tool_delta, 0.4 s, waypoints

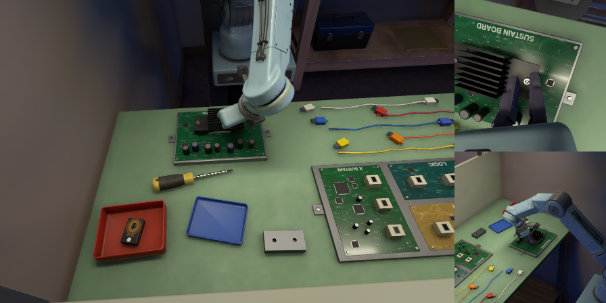R 23 517 512, -25 85 47, 88 0 47, 15. Camera 570, -2 79 61, 100 3 0

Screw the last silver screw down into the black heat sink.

R504502502518479463500
